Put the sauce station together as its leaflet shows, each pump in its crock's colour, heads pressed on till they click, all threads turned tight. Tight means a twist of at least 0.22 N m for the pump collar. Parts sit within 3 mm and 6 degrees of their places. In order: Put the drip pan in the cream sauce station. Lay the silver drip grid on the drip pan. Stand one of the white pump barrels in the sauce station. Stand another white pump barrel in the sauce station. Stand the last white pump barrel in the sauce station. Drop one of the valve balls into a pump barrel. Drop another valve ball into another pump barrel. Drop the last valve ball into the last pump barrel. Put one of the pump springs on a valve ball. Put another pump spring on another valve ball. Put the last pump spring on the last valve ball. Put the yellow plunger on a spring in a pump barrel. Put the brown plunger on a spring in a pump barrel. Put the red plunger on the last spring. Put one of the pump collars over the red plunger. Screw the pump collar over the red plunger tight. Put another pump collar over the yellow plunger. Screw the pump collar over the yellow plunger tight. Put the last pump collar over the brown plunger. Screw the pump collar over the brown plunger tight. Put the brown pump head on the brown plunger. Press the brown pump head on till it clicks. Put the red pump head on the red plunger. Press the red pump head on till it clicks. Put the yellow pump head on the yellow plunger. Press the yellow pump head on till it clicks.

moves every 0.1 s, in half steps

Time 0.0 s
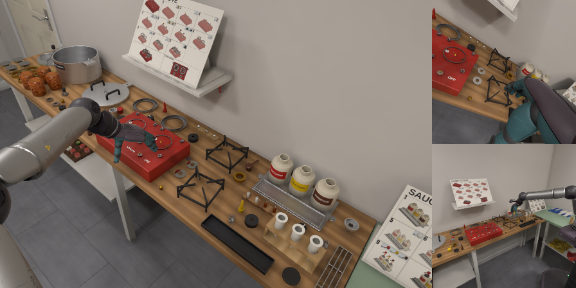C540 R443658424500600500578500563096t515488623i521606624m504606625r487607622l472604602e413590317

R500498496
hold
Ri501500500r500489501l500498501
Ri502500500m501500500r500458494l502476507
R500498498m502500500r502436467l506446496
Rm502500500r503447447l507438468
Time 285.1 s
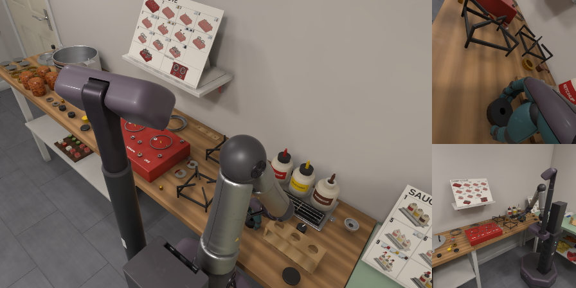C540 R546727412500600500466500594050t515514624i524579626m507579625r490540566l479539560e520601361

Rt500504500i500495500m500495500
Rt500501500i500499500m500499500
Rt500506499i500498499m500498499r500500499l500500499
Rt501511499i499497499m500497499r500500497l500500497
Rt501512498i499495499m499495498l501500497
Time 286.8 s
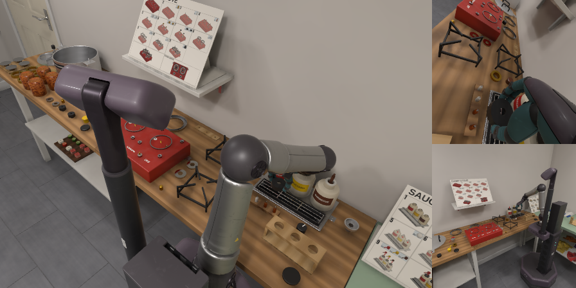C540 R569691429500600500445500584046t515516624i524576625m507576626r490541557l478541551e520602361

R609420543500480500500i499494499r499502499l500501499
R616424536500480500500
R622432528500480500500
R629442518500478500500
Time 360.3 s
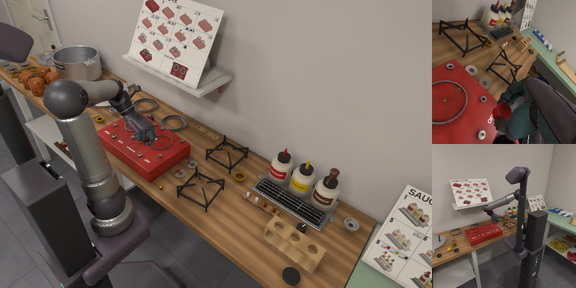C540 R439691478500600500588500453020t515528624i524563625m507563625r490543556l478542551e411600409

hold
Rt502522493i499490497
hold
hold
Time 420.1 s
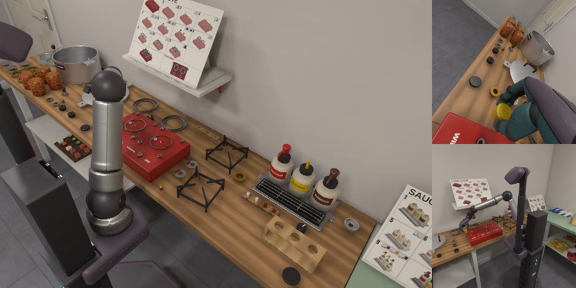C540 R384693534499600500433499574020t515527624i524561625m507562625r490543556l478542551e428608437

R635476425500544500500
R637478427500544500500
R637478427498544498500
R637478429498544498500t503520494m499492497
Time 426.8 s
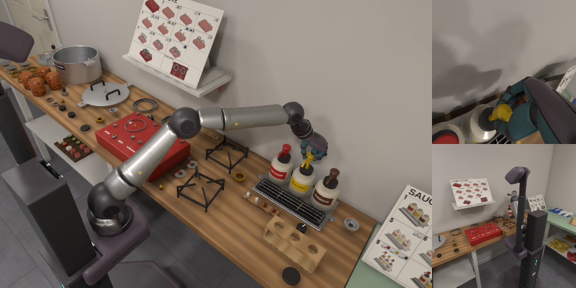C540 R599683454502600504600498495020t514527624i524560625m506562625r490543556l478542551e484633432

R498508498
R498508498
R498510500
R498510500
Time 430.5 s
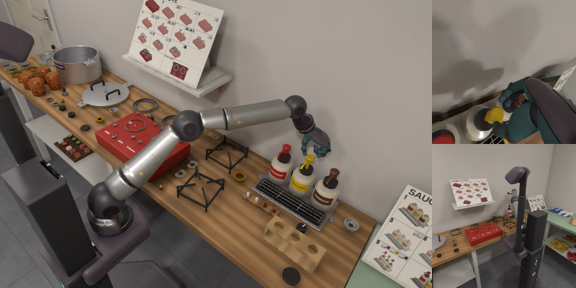C540 R600678454500600500600500495035t515522624i524571625m507571625r490541566l479539560e486635431

Rt500503500i500495500m500495500
Ri500494500m500495500
Rt500503500i500494500m500495500
Rt500503500i500494500m500495500
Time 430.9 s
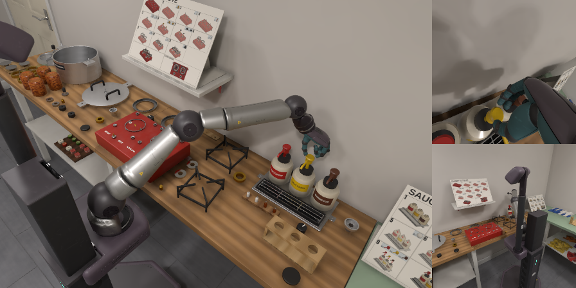C540 R600678454500600500600500496027t515524624i524565626m506566625r490541566l479539560e486635431

Rt500503500i500494500m500495500
Rt500503500i500494500m500495500
Rt500504500i500494500m500495500
Rm500495500
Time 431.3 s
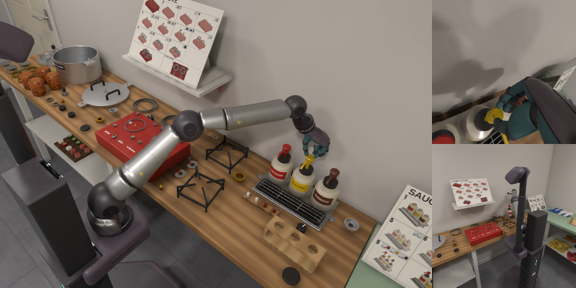C540 R600678454500600500600500496017t515528624i524558626m506560625r490541566l479539560e486635431

Rt500504500m500496500
Rt500504500
Rt500504500
Rt500504500
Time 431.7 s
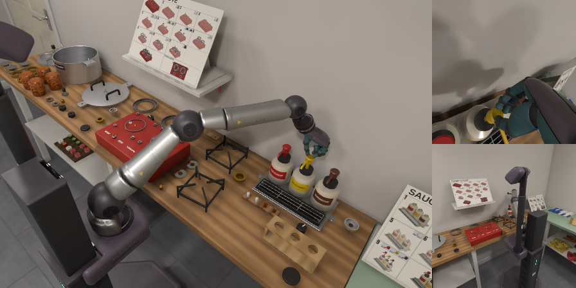C540 R600678454500600500600500496009t515533624i524556626m506556625r490541566l479539560e486635431

Rt500504500
Rt500504500
R494502500t500506499i499497499m500497499r500500499l500500499
R492506499498500500500t499502500i499500500m499500500r500499500
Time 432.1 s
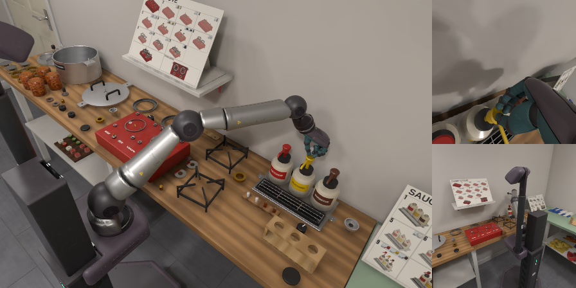C540 R600678454500600500600500496004t516537624i524555625m506555625r490541566l479539560e486635431

R492510499m500501500
R494514498i500501500
R494522498500498500500i501501500
R496534498l500500501
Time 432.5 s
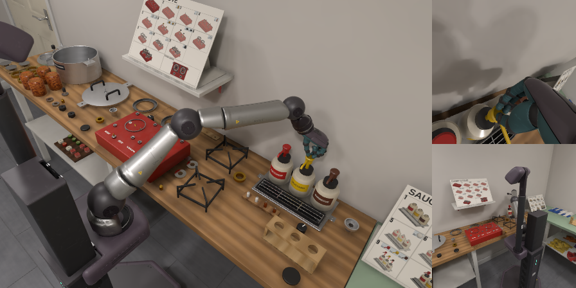C540 R599679454501600500600499496003t515538624i523555625m506556625r490540566l479539559e484634432

R496544498500498502500e499506512
R498554498500498504500m500500501
R498552498t500502500m500501501
R498540496t501509497i499498499m500498499r500501498l500500498
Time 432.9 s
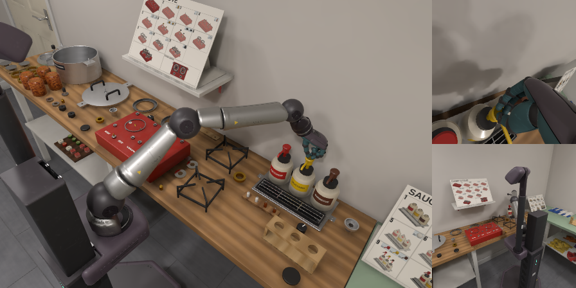C540 R599681454502600501600498497000t515540624i524554624m506554624r490540566l479539560e484634433

R498524494t502515495i499494498m500495498r500500497
R500504494t502515494i499494498m499494498l501500497
R500488496498500504500t502515494i499494498m499494498r500500497l501501497
R500478498t502513495m499496498r500500497
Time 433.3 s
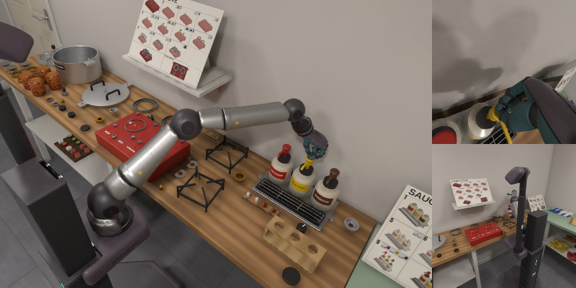C540 R599681453500600500600500497000t515545622i523552624m506551623r490540563l479539557e484634432

R498476498t501509497i499497499m500498499r500500497l501500498
Rt500492502i500504501m501505502r500500502l500499503
Rm501504502l500499503
hold
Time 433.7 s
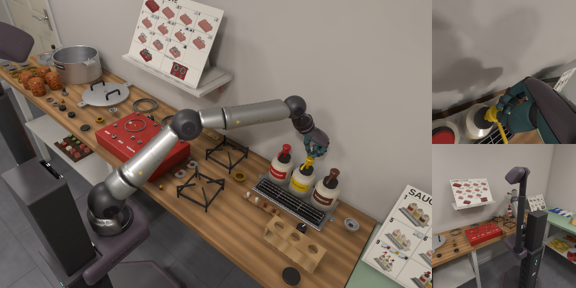C540 R599678453500600500600500497001t515539624i523555625m506555625r490540564l479539558e485634432

Rr500500502l500500502
Rr500500502
R496496498t500493500i500507500m500507500
R492484493t500481500i500518500m500519500
R487468487t500473500i500527500m500528500
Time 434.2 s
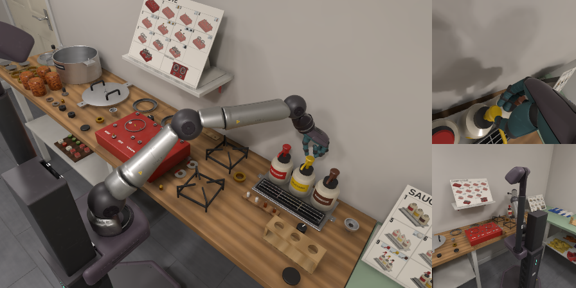C540 R599677453500600500600500497025t515527624i523567625m506567625r490540566l479539560e485634432

R470450468
R454438445
R437430426i500504500
R427432415
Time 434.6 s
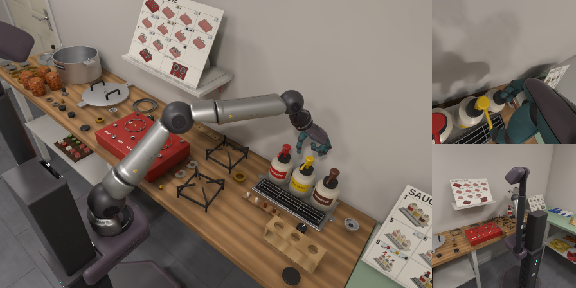C540 R593669446500600500600500497059t515510624i523584625m506584625r490540566l479539560e478626429

R422440413
R423448415
R435462426
R448476440
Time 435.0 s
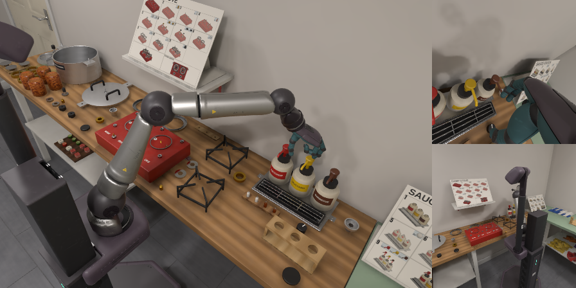C540 R582660433500600500600500497060t515509624i523584625m506584625r490540566l479539560e466614423

R466488462
hold
hold
hold
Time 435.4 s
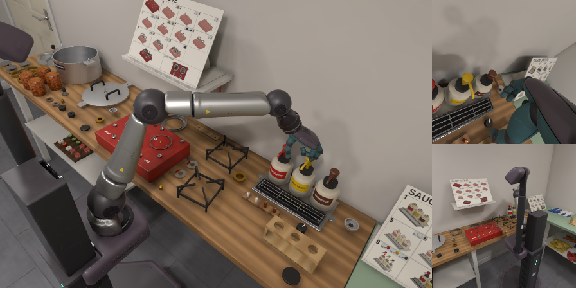C540 R578659428500600500600500497060t515509624i523584625m506584625r490540566l479539560e462611420

hold
hold
hold
hold
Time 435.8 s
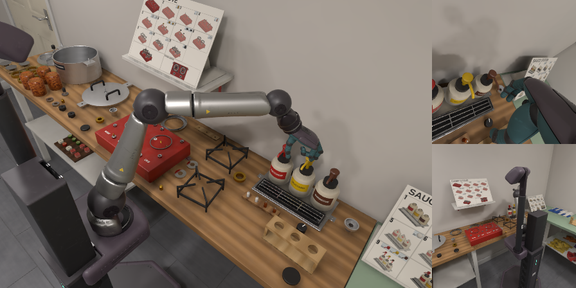C540 R578659428500600500600500497060t515509624i523584625m506584625r490540566l479539560e462611420

hold
hold
hold
hold
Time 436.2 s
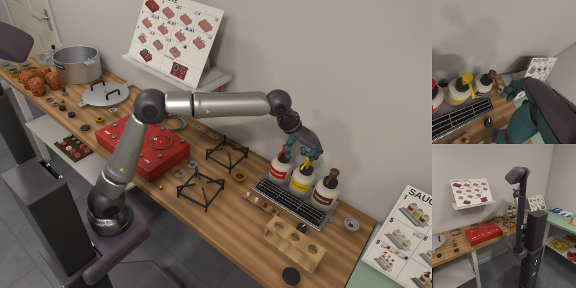C540 R578659428500600500600500497060t515509624i523584625m506584625r490540566l479539560e462611420

done
